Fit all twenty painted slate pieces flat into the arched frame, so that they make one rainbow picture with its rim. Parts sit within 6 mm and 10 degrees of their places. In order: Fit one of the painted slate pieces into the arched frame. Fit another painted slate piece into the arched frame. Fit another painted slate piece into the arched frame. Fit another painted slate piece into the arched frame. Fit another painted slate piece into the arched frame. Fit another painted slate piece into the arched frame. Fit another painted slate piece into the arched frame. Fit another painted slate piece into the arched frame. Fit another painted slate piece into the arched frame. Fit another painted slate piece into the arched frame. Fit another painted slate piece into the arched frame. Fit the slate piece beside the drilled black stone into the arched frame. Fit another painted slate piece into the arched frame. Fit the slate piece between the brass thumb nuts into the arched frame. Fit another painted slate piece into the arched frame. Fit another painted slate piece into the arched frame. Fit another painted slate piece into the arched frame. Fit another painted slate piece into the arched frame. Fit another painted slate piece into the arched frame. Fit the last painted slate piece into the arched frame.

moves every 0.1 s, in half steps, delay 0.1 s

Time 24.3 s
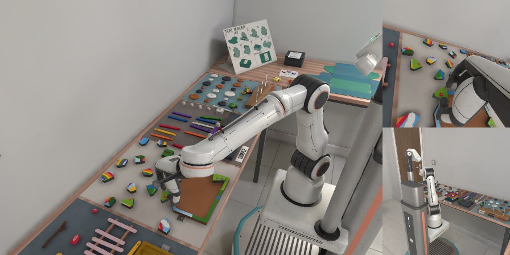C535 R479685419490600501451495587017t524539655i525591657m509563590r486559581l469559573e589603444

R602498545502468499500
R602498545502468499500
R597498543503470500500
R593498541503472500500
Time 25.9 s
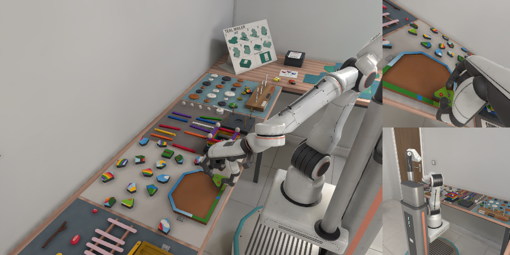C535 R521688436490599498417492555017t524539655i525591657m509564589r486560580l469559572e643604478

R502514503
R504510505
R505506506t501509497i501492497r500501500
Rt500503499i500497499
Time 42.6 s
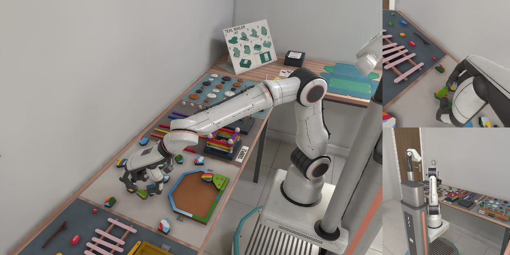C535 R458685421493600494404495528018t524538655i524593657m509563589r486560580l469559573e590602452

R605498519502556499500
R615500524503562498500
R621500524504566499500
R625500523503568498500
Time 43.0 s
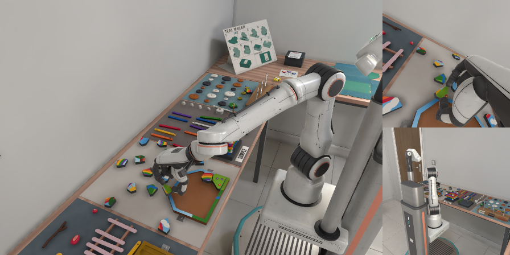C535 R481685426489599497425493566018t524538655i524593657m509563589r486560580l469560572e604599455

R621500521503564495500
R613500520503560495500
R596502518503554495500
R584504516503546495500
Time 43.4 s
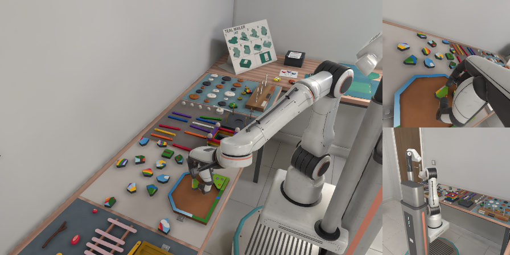C535 R505685431487599503463492593018t524538655i524593657m509563589r486560580l469560572e611598458

R560510511502534493500
R536512507501520494500
R518510504501510494500
hold
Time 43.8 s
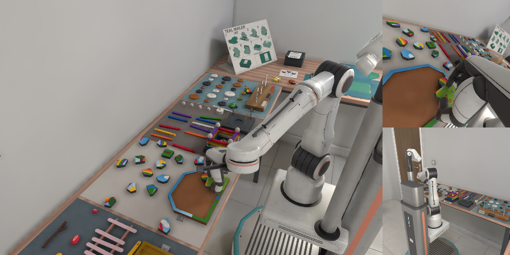C535 R517687433489599507484492598018t524538655i524593657m509563589r486560580l469560572e612598458

hold
hold
hold
hold
R501500502
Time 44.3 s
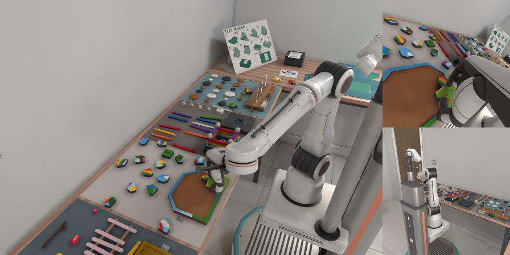C535 R517687433491599507484492598018t524538655i524593657m509563589r486560580l469560572e611598457

hold
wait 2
R501508502498500504500
R501514502498500507500
R502516503
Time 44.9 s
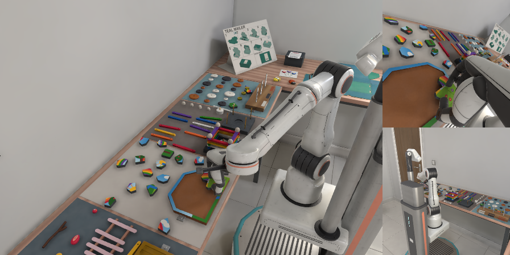C535 R517689433490599506485492598018t524538655i524593657m509563589r486560580l469559572e612598457

R502512503
R501508504
R503506508t501509497i501492497m500501500r499501499
Rt500503499i500497499r500501500
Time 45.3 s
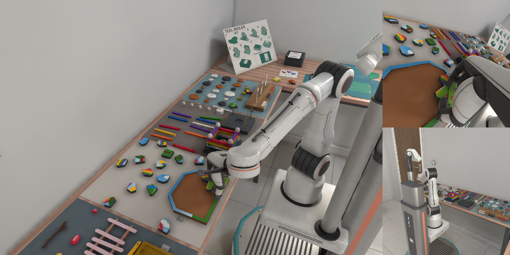C535 R517691433488599506485492598018t524538655i524593657m509563589r486560580l469559572e612598458

R502500503t500499500i500501500m500499500r500499500
Rt500498500m500499500r500499500
Rt500497500i500503500
R501500502t500497500
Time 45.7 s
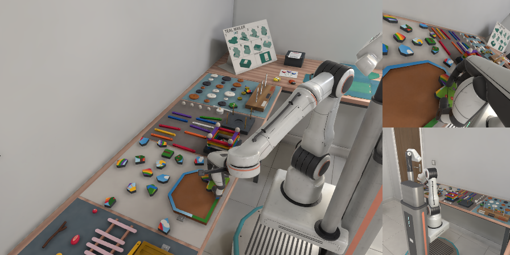C535 R517692434488599506485492598019t524537655i524594657m509563589r486560580l469560572e612598458

Ri499504500
hold
Ri500503500
R501498502
R501490502
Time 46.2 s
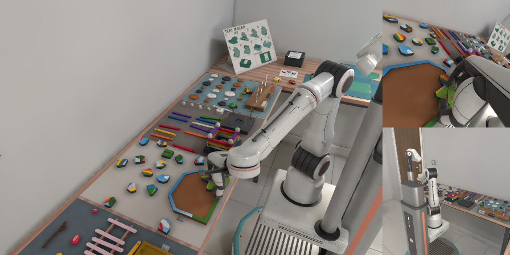C535 R517692434488599506485492598024t524535655i524598656m509563589r486560580l469560572e612598458

R500482500m500500501r500500501l500500501
R493474495498496501500m500499508r500499502l500500504
R486474486500488500500i500499500m500499508r500498509l501497507
R467480468499476498500t500501500m500500509r500498507l501498504
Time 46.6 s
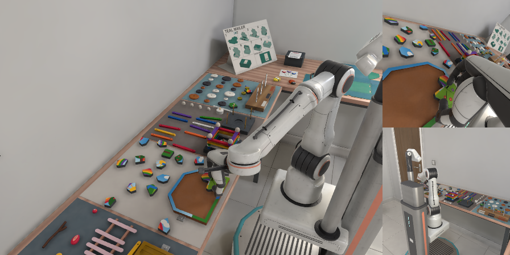C535 R517688433488599506483493598024t524535655i524599656m509562592r486559581l468559574e613598458

R449488448499462498500m500500508l501497506
R431494432499448498500m500500507r500500503l501498504
R422498421497440500500r500500503l501498504
R416498413497436500500m500500502r500500503l501500503
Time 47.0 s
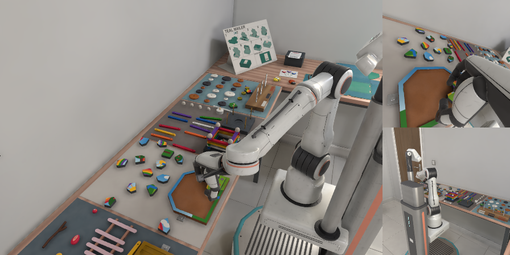C535 R506686422489599503458493590023t524535655i524598656m509562603r486557589l469556581e609598456

R416498413497436500500r500500503
R417500415497438500500r500500503
R422504421496442501500
R434512435496450501500
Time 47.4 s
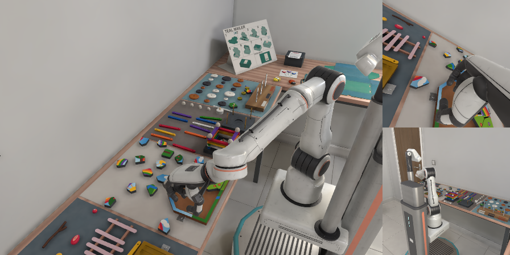C535 R488686403493600499421495561022t524536655i524598656m509561605r486557593l470555584e601600450

R448518447497460502500
R467518465495474504500
R484514482495486504500
R493506495
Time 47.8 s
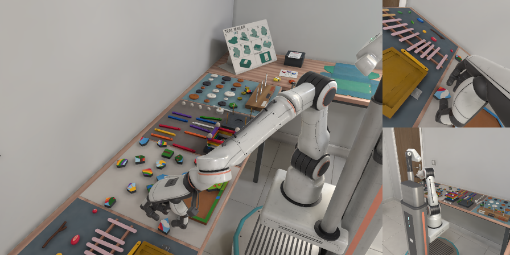C535 R476690391495600496406496535022t524536655i524598656m509561605r486557593l470556584e594602445

hold
hold
hold
R501508502
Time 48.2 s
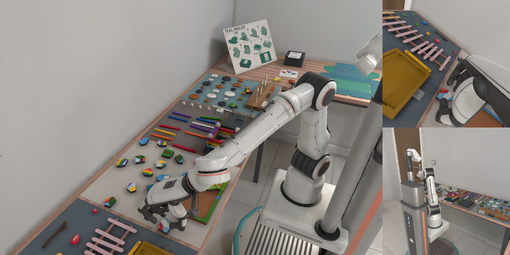C535 R475691390494600495406496533022t524536655i524598656m509561605r486557593l470556584e594602445

R501516502
R501516502
R500508500t500503500i500497500
R501504502t500505500i500495500
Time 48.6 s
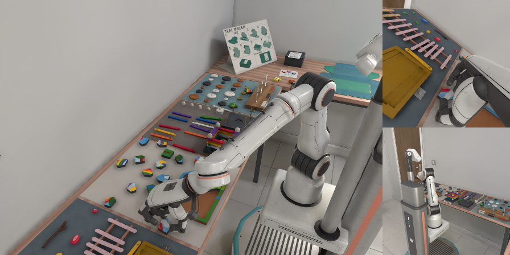C535 R475693390494600495406496533022t524536655i524598656m509561605r486557593l470556584e594602445

R503502500i500495500
Rt500503500i500495500
Ri500495500
R501500502t500499499i500498499
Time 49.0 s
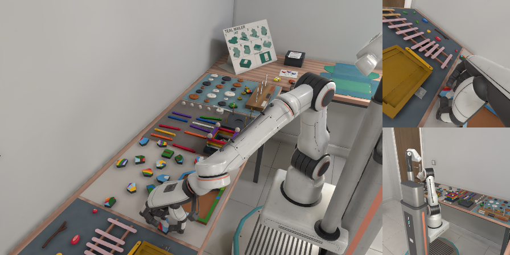C535 R475694390494600495406496533016t524540655i524593657m509561605r486557593l470556584e593602445

Rt500503497i501495497m500500497r499500497l500500497
Rt501508496i502491496m500500495r500500496l501500496
Rt501510496i502491496r500500496
R501496502t501512496i502489496m500500495r500500496l501501496
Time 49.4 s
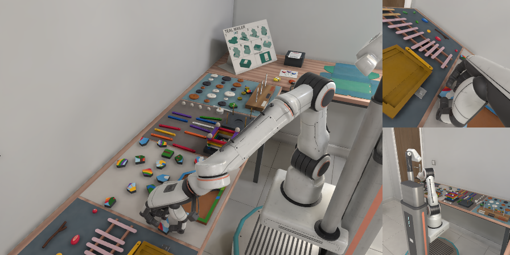C535 R475694390494600495406496533016t524539654i525592656m509562601r486557590l470556581e593602445

R501490502m500500496r500500496
R501480502500498500500m500500496r500501496l501501497
R503472508500494500500m500500496r500501496l500501497
R506468513500490500500m500500496r499501496l500501497
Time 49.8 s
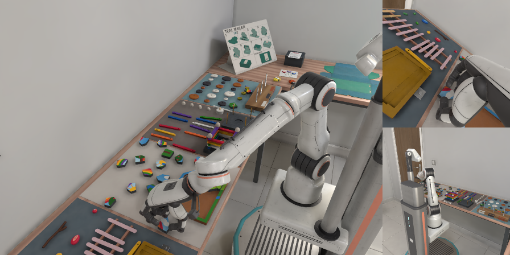C535 R476692390494600495405496532016t524539655i525592657m509562596r486557585l470557577e594602445

R513468526500482500500m500500496r499501496l500501497
R519472536499472498500m500501496l500501497
R523482545499464498500
R525492551500460500500t501511496m500502498r500502498l500501498
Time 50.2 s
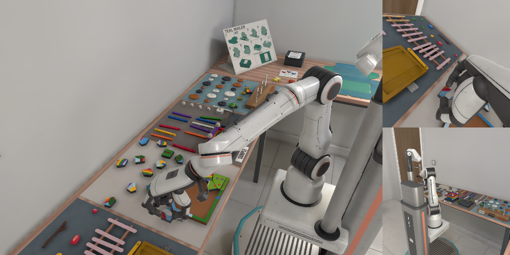C535 R479686396495600494401496515016t524539655i525592657m509562591r486558581l469558573e600600451

R524496550498462501500
R522496544497466500500
R518498539499470498500r499502499
R516498536500472500500
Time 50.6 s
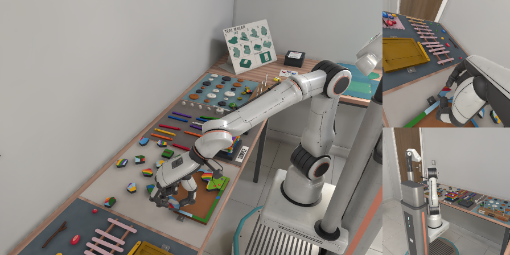C535 R484685406497600492401496487017t525539655i525592657m509564589r486560580l469559572e610598458

R516498533500474500500
R518496532500476500500
R516498533499474498500
R517498535499472498500
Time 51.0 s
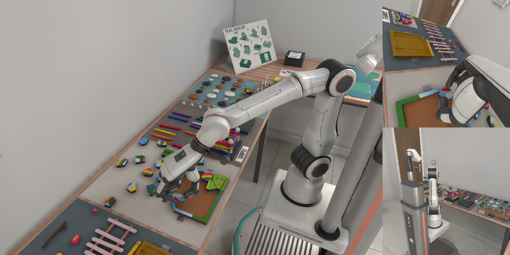C535 R487685413499600492405496468017t525539655i525592657m509564589r485561579l469559572e614598460

R517498535500472500500
R519498536500472500500
R518498539499470498500
R521498542499466498500
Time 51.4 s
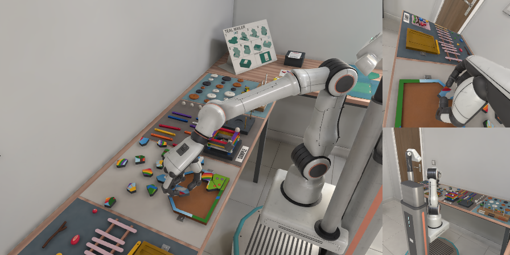C535 R491685421500600492414496449017t525539655i525592657m509564589r485561579l469559572e616598461

R522498547500464500500
R523500548500462500500
R527500553502458499500
R527500557500454497500
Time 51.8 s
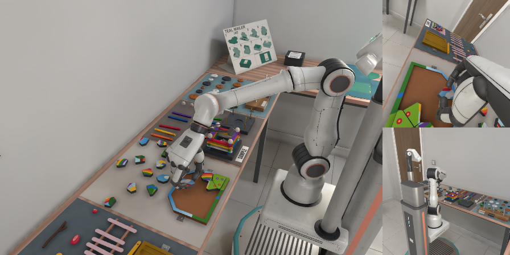C535 R496685431501600492432495427017t525539655i525592657m509564589r485561579l469559572e614598461

R529498559500452497500
R529500559502452496500
R528504555502456496500
R523508548502464496500
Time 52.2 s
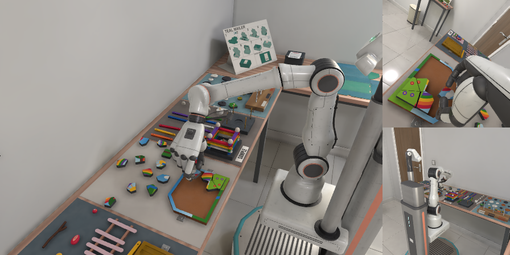C535 R502685443503600494461496408017t525539655i525592657m509564589r485561579l469559572e607598462

R516512533502476496500
R510514520502484496500
R507510509
hold
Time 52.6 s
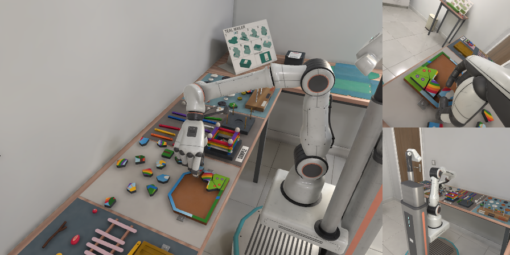C535 R505688449505600495477496403017t525539655i525592657m509564589r485561579l469559572e601599464

hold
hold
R501506502500496500500
R502512503498492501500
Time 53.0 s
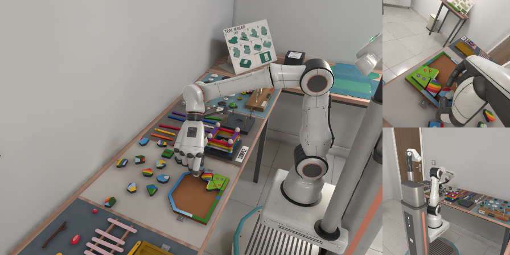C535 R505688449506600495477497403017t525539655i525592657m509564589r485561579l469559572e601599464

R504514502
R507508502
R507506502
R504504502
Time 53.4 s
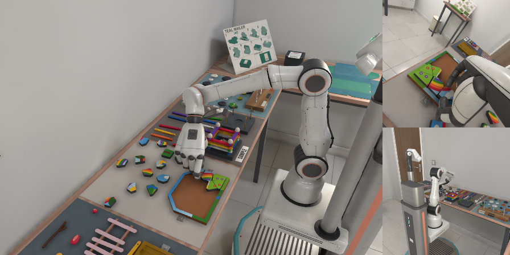C535 R506691449506600495480496402017t525539655i525592657m509564589r485561579l469559572e600599464

R503506500
R503506500t500508498i501491496
R503504500t500503499i500497499
R503502500t500499500i500501500
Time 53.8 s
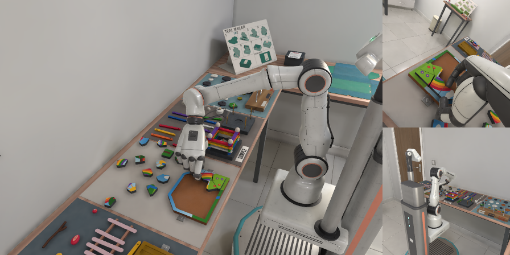C535 R506692449506600495480496402017t525539655i524592657m509564589r485561579l469559572e599599464

Rt500498500i500502500
Rt500497500i500503500
Rt499497500i499505500m500499505r500498503l501498503
Rt499499500m500499508r500498505l500498505
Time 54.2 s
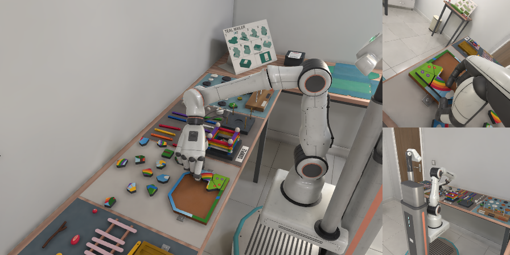C535 R506693449506600495480496402021t525537655i524594657m509564589r485561579l469559572e599599464

Rm500500508r501496507l501497508
Rm500500508r500498508l501498507
Ri500499500m500499507r500500506l501500504
R503490500m500499506r500501505l501500502
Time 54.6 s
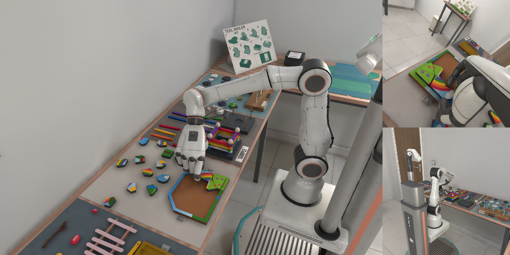C535 R506693449506600495480496402022t524536655i524597657m509563600r486557589l469556581e599599464

R501480502t500498500i500502500r500500503l501500503
R494472499500508500500t500497500i500503500r500500503
R488472497500516500500m500500501r500500502
R477476493500530500500r500500501l500500501
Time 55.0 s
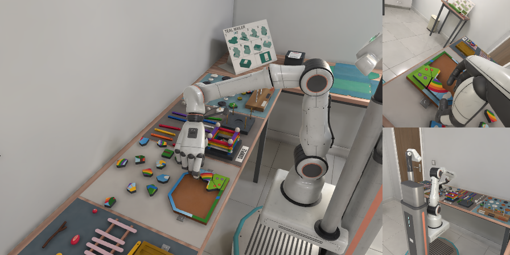C535 R505688449506600494476496403025t524534655i524599657m509562605r486558593l470556584e601599464

R466480489500544500500
R460490485500552500500
R456496483501558502500
R456498483500558503500
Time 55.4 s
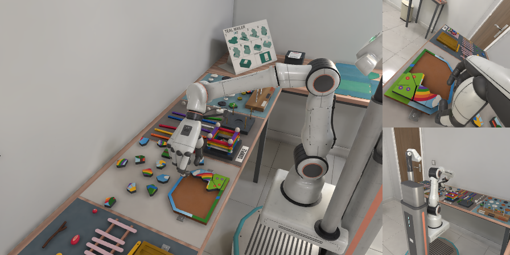C535 R497686446505600493445497416026t524533655i524600657m509562605r486558594l470556584e605598463

R458496485501554504500
R462500487501550504500
R464498487501548504500
R467498488500544503500
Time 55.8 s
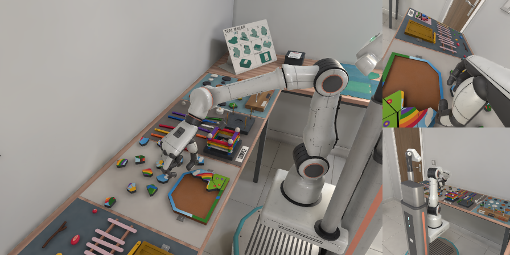C535 R487686443502600492417497444026t524533655i524600657m509562605r486558594l470556585e610598461

R469498489501538504500
R473500491502536503500
R475500491501534502500
R475498491501532502500
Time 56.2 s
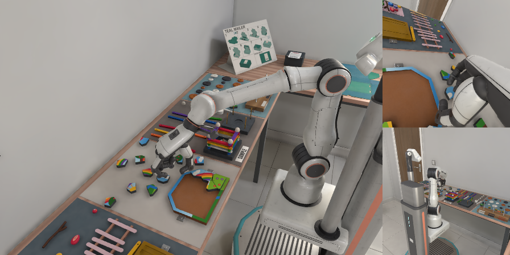C535 R481686440499600492405497470026t524533655i524600657m509562605r486557594l470556585e611598461

R477498493501532502500
R478498492501530502500
R478500492501528502500
R478500492501530502500
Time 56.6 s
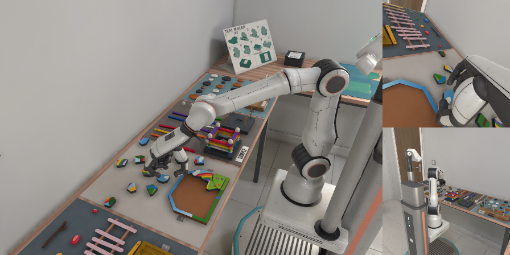C535 R475685438498600492400497493026t524533655i524600657m509562605r486557594l470556585e610598460

R477500490501530502500
R474498490501532502500
R473500491503534500500
R470502491501538502500
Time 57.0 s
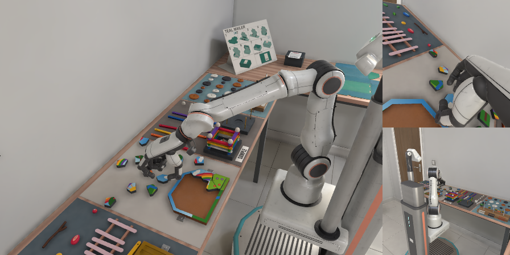C535 R469686436495600493402497517026t524533655i524600657m509562605r486557594l470556585e605598459

R470506491501540502500
R474512490501534502500
R478518492503528500500
R486520496503520500500
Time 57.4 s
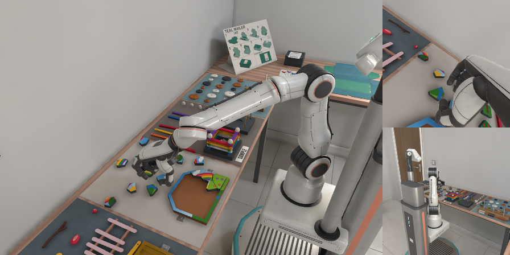C535 R463687434493600495410496543026t524533655i524600657m509562605r486557594l470556585e597600455

R492516496500512500500
R497508500500506500500
hold
hold
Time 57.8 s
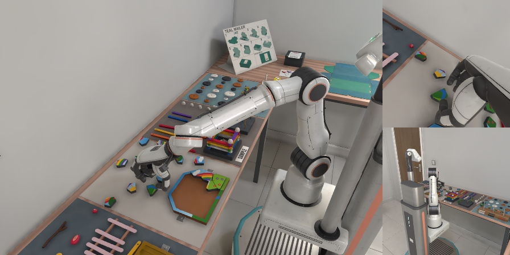C535 R461691434493600496414496550026t524533655i524600657m509562605r486557594l470556585e592601453

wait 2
R503508500
R503516500
R501516502
R501508502t500505500i500497500
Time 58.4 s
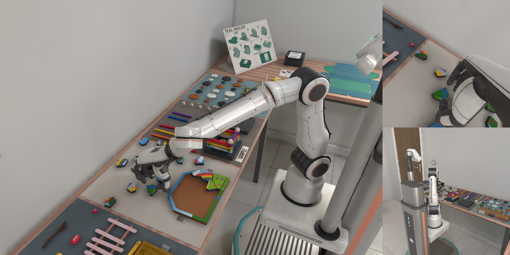C535 R461693433493600496414496550026t524533655i524600657m509562605r486557594l470556585e591601453

R501502502t500507500i500495500
R501500502i500495500
Rt500499500i501495500
Ri500499500
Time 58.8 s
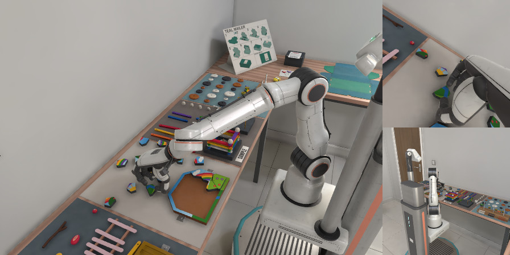C535 R461694433493600496414496550018t524539655i524595657m509562605r486557594l470556585e591602453

Rt500501499i501496498m500500499r500500499l501500499
Rt500508497i501492496m500499495r500500496l501500496
Rt501512497i502489496
Rm500500495r500500496l501501496
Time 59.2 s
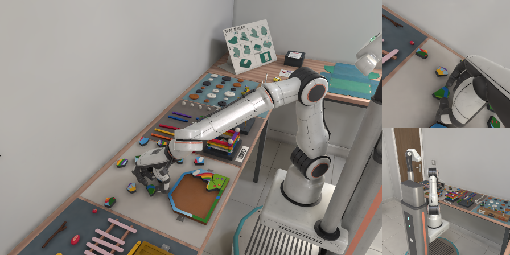C535 R461694434493600496414496550018t524537655i524593656m509562604r486557592l470556583e591602453

Rm500500495r500500496l501501496
Rt502511496r500500496
R503494500m500500496r500501496l500501497
R503486500m500500496r499501496l500501497
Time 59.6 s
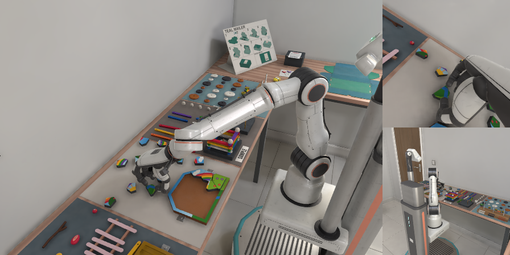C535 R461694434493600496414496550018t523538655i524593657m509561597r486557587l470557578e591602453

R503476500500498500500
R507470499500494500500m500501496r499501496l500501497
R514470499500484500500
R523470497500474500500
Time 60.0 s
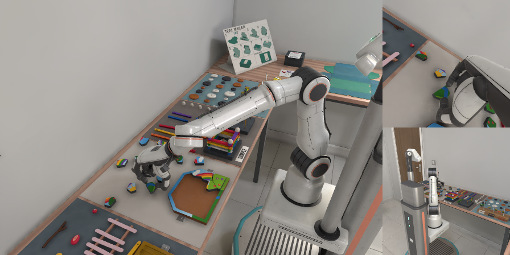C535 R461690433493600496413496548018t523538655i524593657m509562592r486558582l469558574e593601454

R529474495499466498500m500502498r500502498l500501499
R536486494499460498500
R539494492499456498500
R538498493499458498500
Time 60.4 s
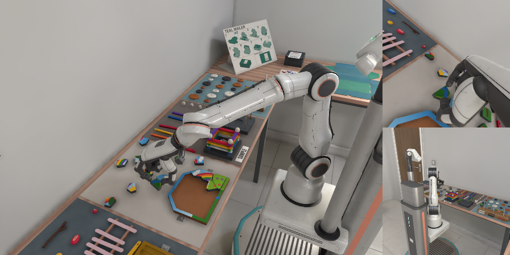C535 R467686432495600495403497526019t523538655i525593657m509564589r486560580l469559572e601599457

R536498494499460498500
R535498496500462497500
R533498494500464500500
R531500494499464498500
